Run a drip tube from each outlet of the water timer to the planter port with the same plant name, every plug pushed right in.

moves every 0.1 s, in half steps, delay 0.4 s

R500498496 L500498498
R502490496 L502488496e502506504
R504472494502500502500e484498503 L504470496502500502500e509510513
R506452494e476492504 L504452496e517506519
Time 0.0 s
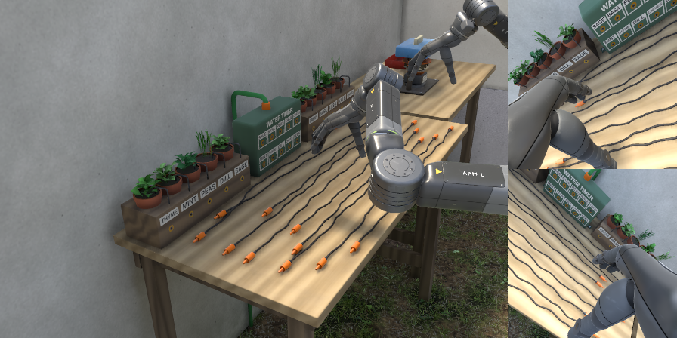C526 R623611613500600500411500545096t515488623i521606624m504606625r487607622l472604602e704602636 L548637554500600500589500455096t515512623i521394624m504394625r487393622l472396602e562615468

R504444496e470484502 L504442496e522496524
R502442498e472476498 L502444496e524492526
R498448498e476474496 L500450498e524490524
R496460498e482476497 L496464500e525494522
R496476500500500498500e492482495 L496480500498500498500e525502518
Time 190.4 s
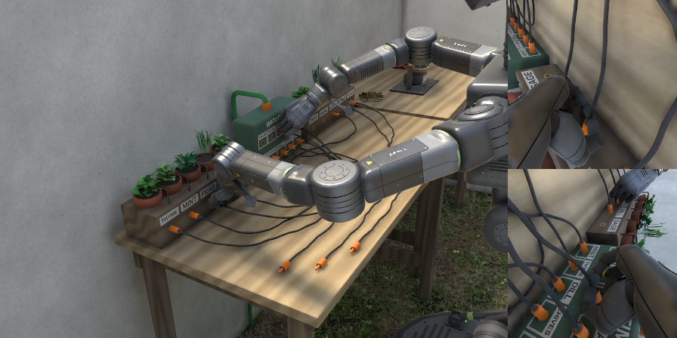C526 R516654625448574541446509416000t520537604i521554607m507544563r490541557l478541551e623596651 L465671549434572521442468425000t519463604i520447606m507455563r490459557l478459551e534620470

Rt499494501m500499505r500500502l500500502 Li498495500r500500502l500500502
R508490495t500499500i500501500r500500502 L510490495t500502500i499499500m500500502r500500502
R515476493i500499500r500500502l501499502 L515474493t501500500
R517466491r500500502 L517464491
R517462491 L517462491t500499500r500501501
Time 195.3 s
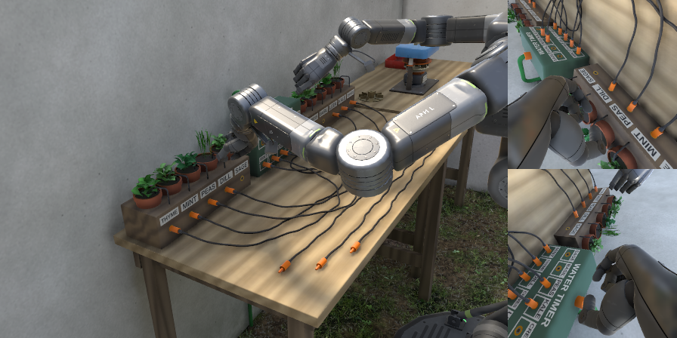C526 R531618621452574547437508423011t518528606i517566608m506543574r490540566l479539560e637586652 L476634540432571516450470419011t517472607i518434608m506457574r490460566l479461559e546601459

R565532521500540502500 L522518473508466501500
R565532521500540502500 L522516473506466500500
R565534521500540502500 L522514473506466500500
R565532521500538502500 L520514475508466503500
R565532521500538502500 L520516473508466503500
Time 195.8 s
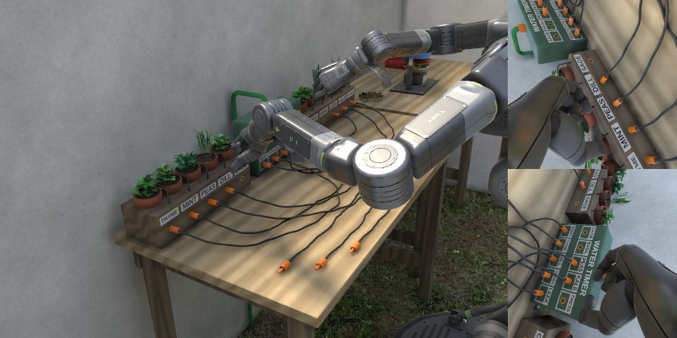C526 R547626626468573561415506448011t518528606i517566608m506543574r490540566l479539560e646594654 L480638532428569500476475406011t517472607i518434608m506457574r490460566l479461559e552601448

R565532521500540502500 L520516473508466503500
R563532520500540502500 L520514473508466503500
R565534521500540502500 L520514473508464503500
R565534523500540502500 L520514473508464501500
R565534523500540502500 L520514473508466501500
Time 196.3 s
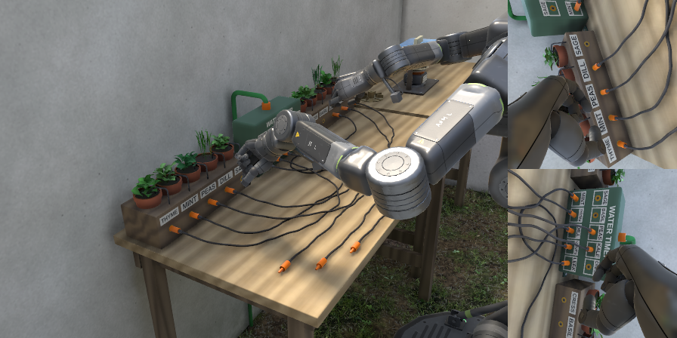C526 R563635631488573567402504479011t518528606i517566608m506543574r490540566l479539560e653601654 L485643525429569484504481402011t517472607i518434608m506457574r490460566l479461559e557603443

R563532522500538500500e516518497 L520516473506466502500
R565532523500538500500 L520518471506466502500
R564534525500540502500 L518518471506466502500
R570536525500540502500 L518518469506466502500
R576540527500538502500 L522522467506466500500
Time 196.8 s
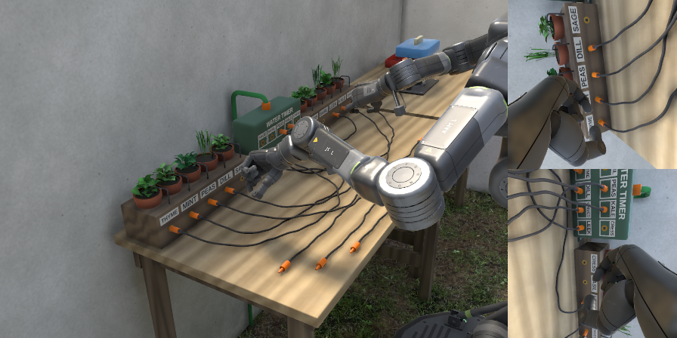C526 R580644636510573567401502513011t518528606i517566608m506543574r490540566l479539560e658608653 L489647517436570468533488406011t517472607i518434608m506457574r490460566l479461559e561607440

R580540530500534502500 L522522466508466501500
R582540530500528502500 L525524462508466503500
R582538528500522500500e560498506 L525528460506466502500
R578536528500516500500e562490508 L527534454506468502500
R574534525500512500500 L530538450506472500500
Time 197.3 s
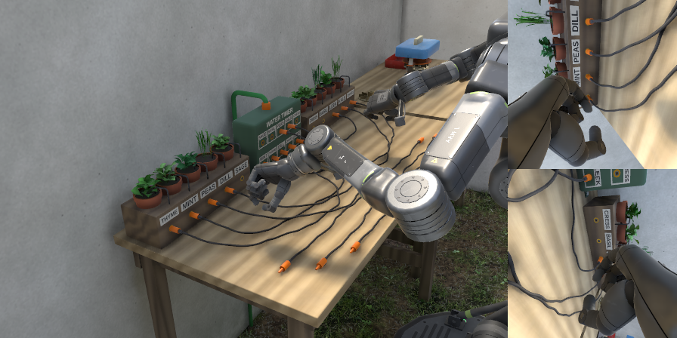C526 R598653642531574560411501545011t518528606i517566608m506543574r490540566l479539560e666613652 L494653509446571455559494420011t517472607i518434608m506457574r490460566l479461559e566613440

R574534525 L532540448504480500500
R573532523 L532540448502486500500
R565528523 L527536454
R553522518 L522530466
R531514510 L511518481e505484486
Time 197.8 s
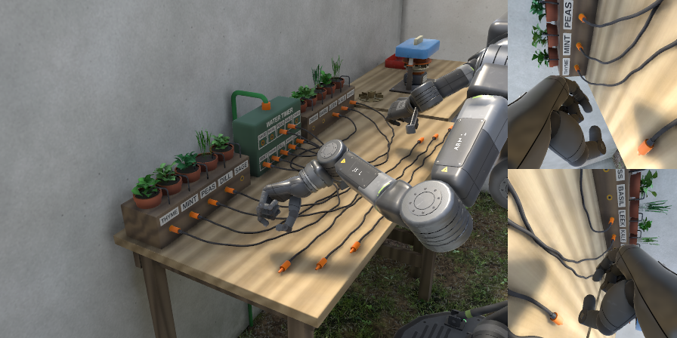C526 R618663649541574553421500561011t518528606i517566608m506543574r490540566l479539560e681613653 L501661498459574447579500439011t517472607i518434608m506457574r490460566l479461559e572617437

hold
hold
hold
hold
hold
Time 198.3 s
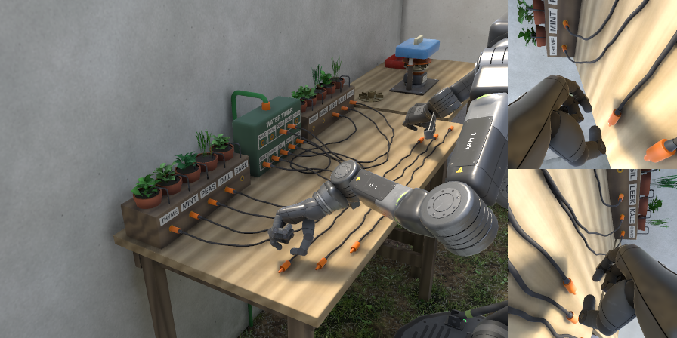C526 R632669653541574553421500561011t518528606i517566608m506543574r490540566l479539560e695608654 L508669488463575445583500444011t517472607i518434608m506457574r490460566l479461559e577613431

hold
R496500502 L498500502
R496502504
L498502502
hold
hold
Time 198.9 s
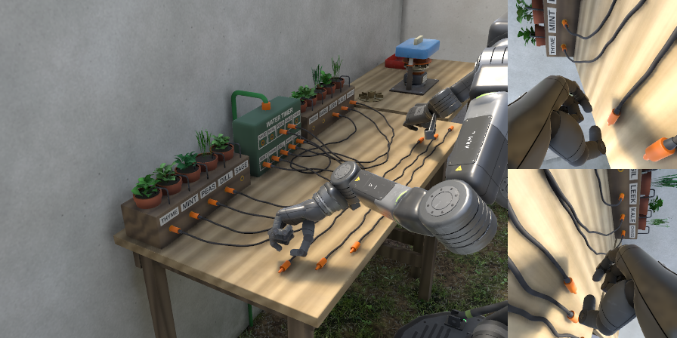C526 R632669654541574553421500561011t518528606i517566608m506543574r490540566l479539560e695609654 L507669487463575445583500444011t517472607i518434608m506457574r490460566l479461559e577613431

hold
R500516498500498500500 L500506500
R500530498500496500500 L500514500
R500538498500496500500 L502522502
R498532502 L500522502
R489522507 L500520502
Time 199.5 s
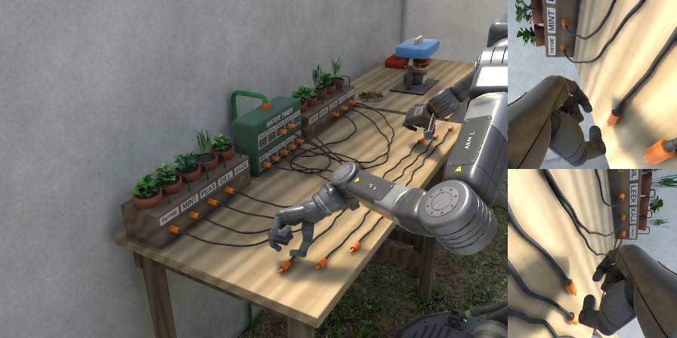C526 R632670654541574553421500561011t518528606i517566608m506543574r490540566l479539560e695609654 L507670488463575445583500444011t517472607i518434608m506457574r490460566l479461559e577613431

R483510515 L500516500
R487502509 L500514500
R498500502 L500512500
R504500496 L500508502
hold
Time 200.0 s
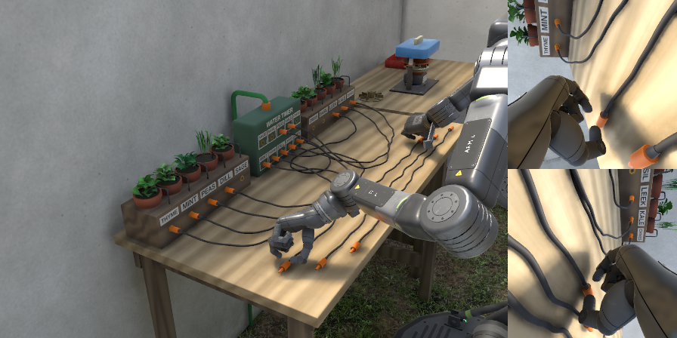C526 R631677654540574554420500560011t518528606i517566608m506543574r490540566l479539560e694612653 L507675488463575445583500444011t517472607i518434608m506457574r490460566l479461559e578616432

hold
hold
R500504500500496500500 L500502500
R502506500500494500500 L500506500
R504508500500494500500 L500510500
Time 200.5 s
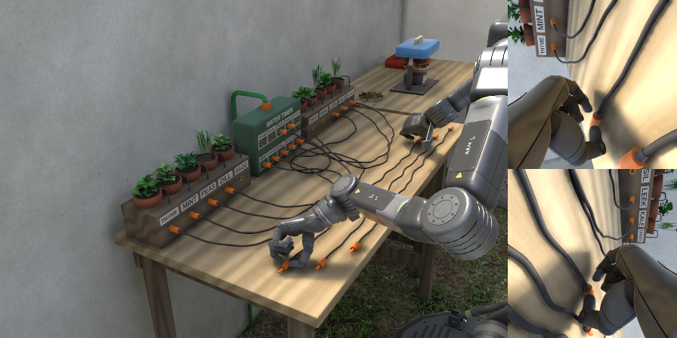C526 R630678655540574554420500560011t518528606i517566608m506543574r490540566l479539560e694612652 L507677488463574445583500444011t517472607i518434608m506457574r490460566l479461559e579618433

R504508500500494500500 L500508500
L498504500
R502502500
L500500502
hold
hold
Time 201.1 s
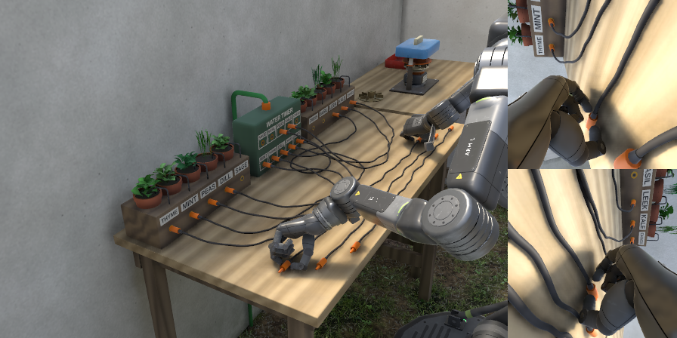C526 R631679655537574556417499556011t517528606i517566608m506543574r490540566l479539560e695611652 L507679487463575445583500444011t517472607i518434608m506457574r490460566l479461559e580618433

Rt500504500i500495500 Lt501496500i501505500
hold
R500502502i500495500 L500502500i500505500
Ri501495500 Lt500498500i500505500
Rt500502500i500495500 Lt500498500i500505500
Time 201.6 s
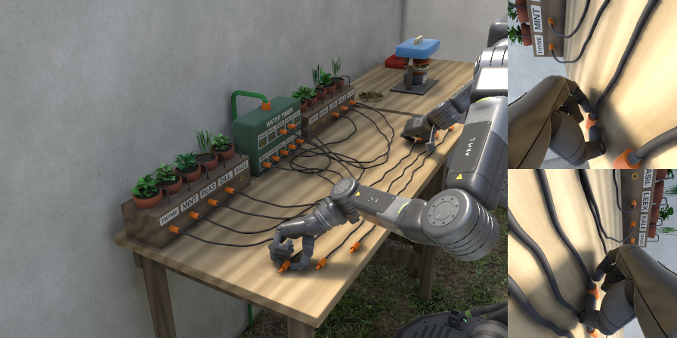C526 R631679654537574556417500556011t517529606i517566608m506543574r490540566l479539560e695611652 L507679488463575445583500444011t517472606i517434608m506457574r490460566l479461559e580619433

Ri501495500 Lt500498500i500505500
Rt500499500i500499500 Lt500500499i500502499
Rt501503498i501496498m500500499r500500499l500500499 Lt501496497i501504497m500500498r500500498l500500498
Rt501507497i501493497m500500497r500500497l500500498 Lt501493496i501507496m500500497r500500497
Rt502509496i502491496l501500497 L500502500t501492496i501508496m500500497r500500497l501500497
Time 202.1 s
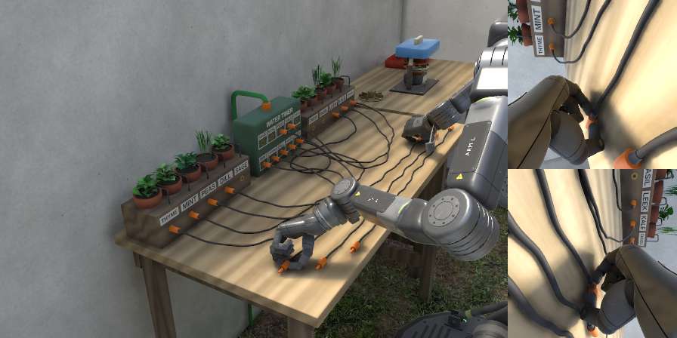C526 R631679655537574556417499556004t517533606i518560608m506543574r490540566l479539560e695611652 L507679488462575445583500444004t517467607i518441608m506457574r490460566l479461559e580619433

Rt501509496m500500497r500500497 Lt501491496i502509496m500500497r500500497
Ri502490495m500500497r500500497l501501497 Lm500500497r500500497l501499498
Rm500500497r500500497 Lm500500497r500500497l501499498
Rm500500497r500500497l500500498 Lm500500497r500500497l500500498
Rm500500497r500501497l500500498 Lm500500497r500500497l500500498
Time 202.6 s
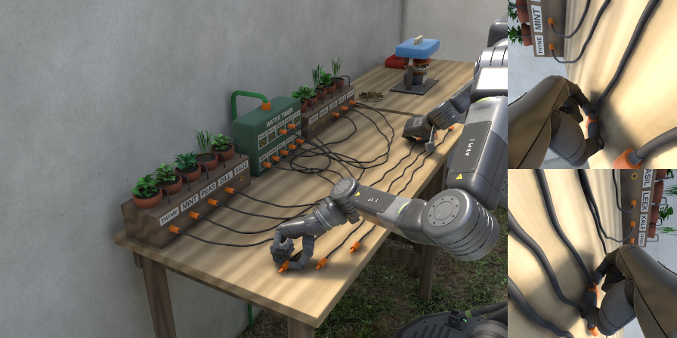C526 R631679655537574556417499556002t517534606i518559608m506543572r490540564l479539558e695611652 L507679488462575445583500444003t518466606i518441607m507456571r490460564l479461557e580619433

hold
Rm500500497r500501498l500501498 Lt501492496i501510495m500500497r500499498l500499498
hold
hold
Rm500501498r499501499l500501499 Lm500499499r499499499l500499499
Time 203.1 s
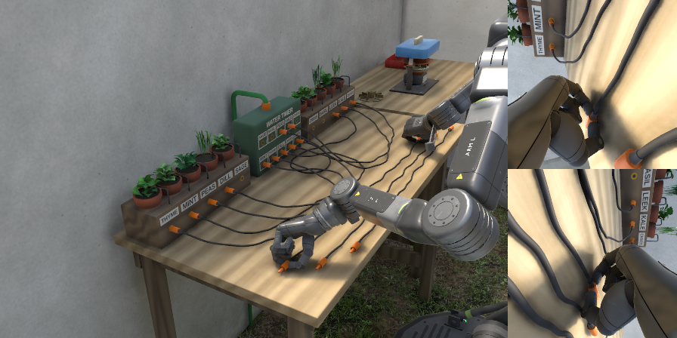C526 R631679655537574556417499556002t518534606i519559608m506543567r490540559l479540554e695611652 L507679488462575445583501444002t518466606i519442608m507456567r490460559l479460554e580619433

hold
R500502500 L500500500
R500490500m500501500r500501499e496490506 L500488500r500498499
R500476500 L500476500
R496462504500498500500t501508497i501491496 L496462504t500495498i501507497m500499499
R490460505500496498500t500505498i500494497 L493456510498504500500t500497499i501505498
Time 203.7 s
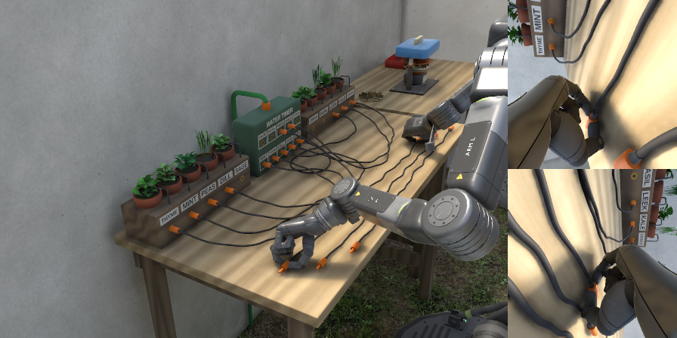C526 R631679655537574556417499556002t518534606i519559608m506544563r490542557l478541551e695611652 L507679488462575445583500444003t518466606i518441608m507455563r490459557l478458551e580619433

R471462518500486498500t500504498i500495498 L484450529498514500500
R452466531500476496500 L473452548498526500500m500500501
R437474540498466494500 L463454564498534498500
R429478543498462494500i501495497 L461458571498538498500t500496498
R427482545500460494500t500506497i501494496 L463460576498540498500t500495498i501506497
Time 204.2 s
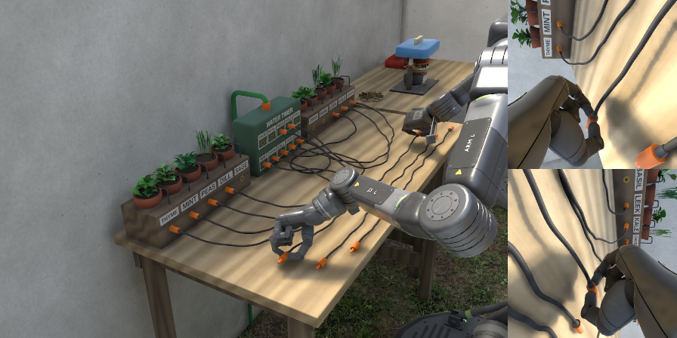C526 R630672655536574557416500554003t518534606i518558608m506545563r490543556l478541551e695608654 L507671489462574445582500442003t518467606i518442608m507455562r490457556l478458551e578616432

R429482543500460496500t501507497i502493496 L466460578498540498500t500494497i501507496
R431482539498460496500t501508496i502492496 L470460580500540498500t501493497
R433482539498460496500i502491495e485476511 L476462583500540498500t501492496i502508495m500500499
R435482538500460494500t501509496i501490495e483474513 L482464585498540498500t501491496i502509495
R437484534500460494500 L486466587498540498500
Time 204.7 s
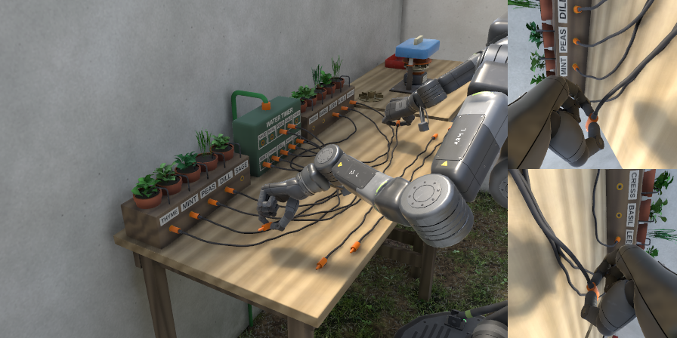C526 R613666665522572566404505527003t517534606i518558608m506545563r490543556l478541551e694602657 L497661506448574457561497420003t518467606i518442608m507455563r490457556l478458551e570613436

R440486530498460496500 L492468592500540498500i502510495
R444486526498460496500t501510495 L499468594500540498500
R448486524498460494500 L507470599498540498500
R450486521500462494500 L513472601498540500500
R453488519500462494500 L521474606498540500500
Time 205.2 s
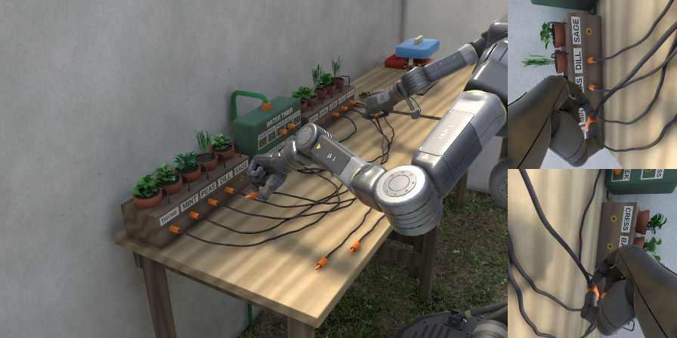C526 R595662675502572569401510493003t518534607i518558608m506545563r490543556l478541551e690597660 L492652528438574476530495405003t518466606i519442608m507455562r490457556l478458551e561612444

R455488515498462496500 L527476606500538498500
R463490511498464496500 L531480602498536498500
R467490508500466496500e465460508 L537482603498534498500
R472492502500466494500t501508496i502492495 L543484603500534498500i499509495
R474490502500468494500t500505498i501494497 L547486600500532498500t501493497i499508495
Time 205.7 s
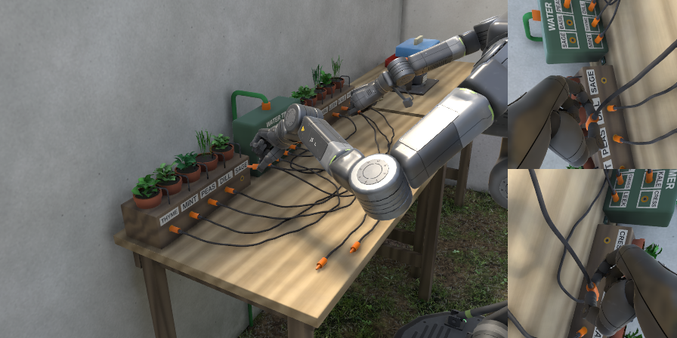C526 R580659681481573566411515457003t518534607i518558608m506545563r490543556l478541551e682590662 L495645557434575499493493400003t518466606i521443608m507455562r490457556l478458551e551613462

R478494498500470496500t501504498i501495497 L551488598500530498500t501494497i500507496
R482494497500474496500t500504498 L553490598498528498500t501496498i501505497
R488496495498480498500 L553492596498526500500m500500501
R490498495498484498500 L552494592500526500500
R482510499500480496500 L540506585500524498500
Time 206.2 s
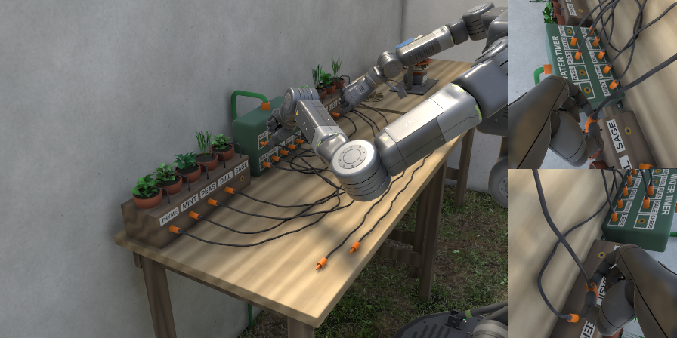C526 R573658682468574559425519436003t518533607i518558608m506545563r490543556l478541551e675583664 L504642581437576515468492406003t518467607i518442609m507455562r490457556l478458551e547613477

R470522502500474496500 L523522574500518498500t500495498
R464538505500478498500 L502538556500512500500
R465546510500488500500 L487546539i501506497
R471546514 L478546523t501494497i501507496
R477540512500498500500 L481542515t501496498i501505497
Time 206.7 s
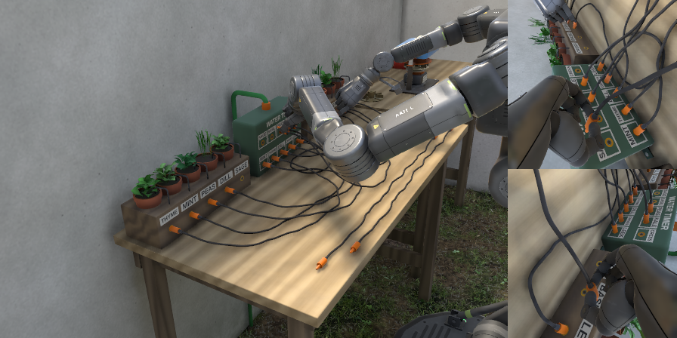C526 R568659682460575553438520424003t518533607i518558608m506545563r490543556l478541551e670584663 L516642605442577528448491415003t518467607i518442608m507455563r490457556l478458551e546613496

R487524507 L488524505
Re484504495
R502496498502500500500 L500498496
R502496498
hold
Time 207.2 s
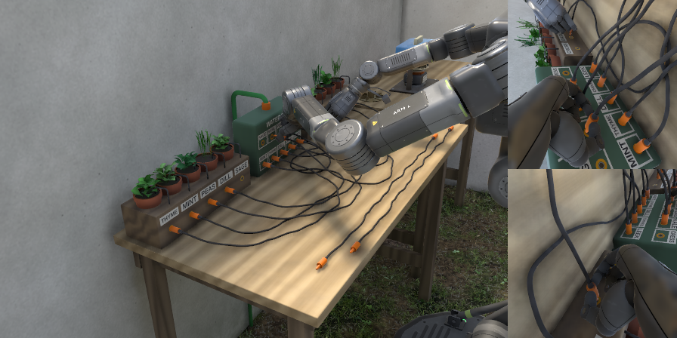C526 R560670685456576548445520419003t518533607i518558608m506545563r490543556l478541551e660596658 L512653614443577530445491417003t518467607i518442608m507455563r490457556l478458551e548615507

hold
R500496496 L500498498500502500500
R500494494 L500496496
L500496494
hold
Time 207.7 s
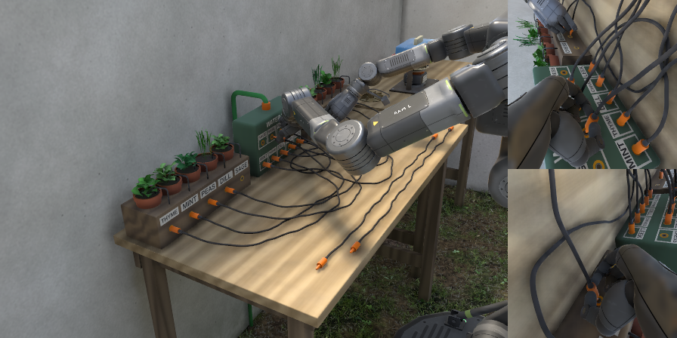C526 R560671685456575549445520419003t518533607i518558608m506545563r490543556l478541551e658596658 L512654614443577530445491417003t518467607i518442608m507455563r490457556l478458551e549615508

hold
hold
R500498498500496498500 L498498500496502494500
R498496500500494498500 L496496502493506489500
R494496502498494498500 L496494504493508489500
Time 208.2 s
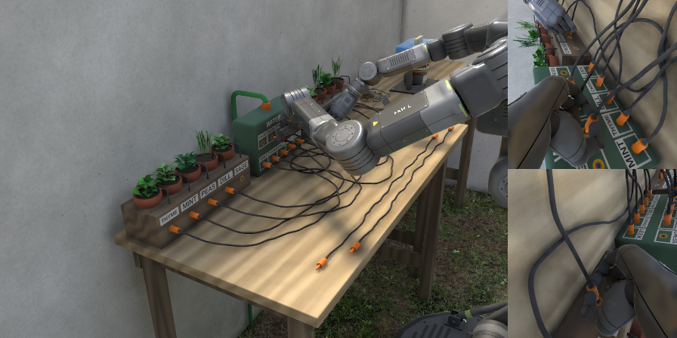C526 R560671685456575549445521419003t518533607i518558608m506545563r490543556l478541551e658596658 L512654614443577530444491418003t518467607i518442608m507455563r490457556l478458551e549615508

R494498502500496500500 L496496504495506492500
R494498502500498500500 L496496504496504494500
R496496502 L494496502
R494494502 L494496502
R494496502 L492496501
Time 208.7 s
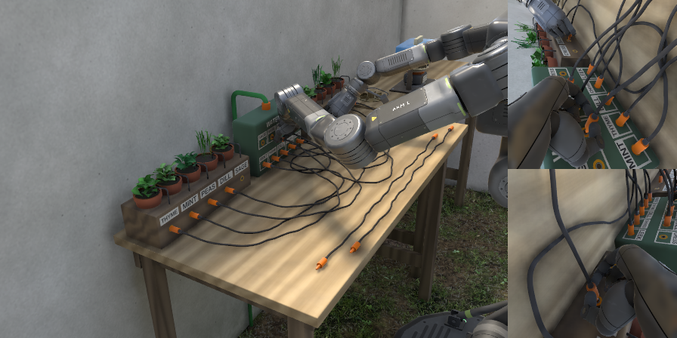C526 R559671686455576547448521417003t518533607i518558608m506545563r490543556l478541551e657597657 L511654614449581529440491420003t518467607i518442608m507455563r490457556l478458551e548613511

L494496502
Rt500505498m500500501 Lt499495498
Rt500506497i501494497 Lt498494498i501506497
Rt500507497m500499500 Lt499493497i502507496
Rt500508496i501492496m500500499 Lt499492496i502508495
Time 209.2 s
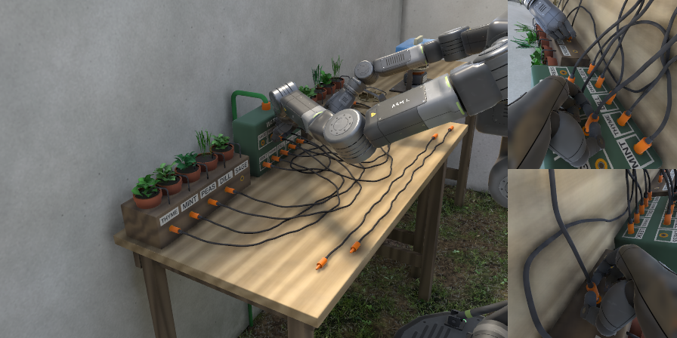C526 R558671686455576547449521417003t518533606i518558608m506545563r490543556l478541551e655597656 L510653615451583529439491421003t519467607i518442608m507455563r490457556l478458551e548611514

R498496500t501514493i503487492m500500501r500500501 Lt500486493i503513492m500501501r500500501l500500501
Rt502521487i504481486m500500501 Lt501479487i504519486
Rt502523485i505479485 Lt502477485i505521484
R496496500t502524485i505478485m500500499r500500499 L496498498t501476485i505522484m500500499r500500499
R496496502502498502500 L494496500504500504500l501500499
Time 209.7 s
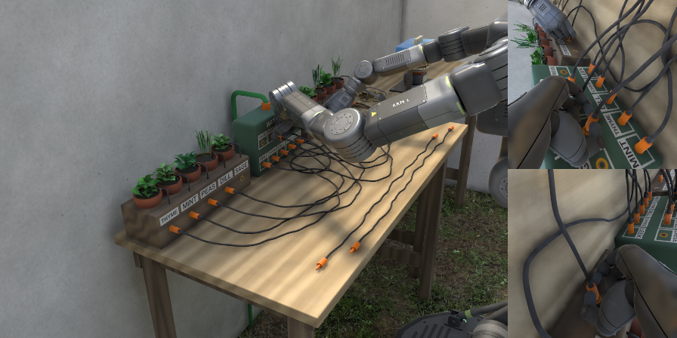C526 R558671686455576547449521417003t518533606i518558608m506545563r490543556l478541551e654598656 L510653616451583529439491421003t519467606i519443608m507455563r490457556l478458551e548611515

R492496503502496504500i505478484r500501499 L490496501509502511500
R490496505504496504500 L488496503513504515500
R488496505504496504500 L484496505513506515500
R490494503 L486496503509504511500
R490494503502498502500 L488494503
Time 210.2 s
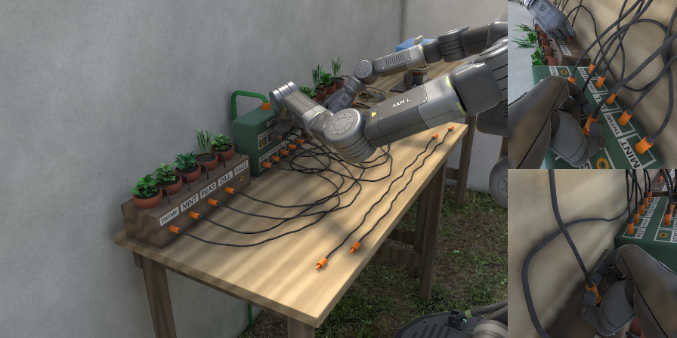C526 R558671687454576546449521416003t519534607i518558608m506545563r490543556l478541551e654598656 L510653616450581530439491421003t519467607i519443608m507455563r490457556l478458551e548611514

R492494503
R496496502 L494496502
R498496502 L496496500
hold
hold
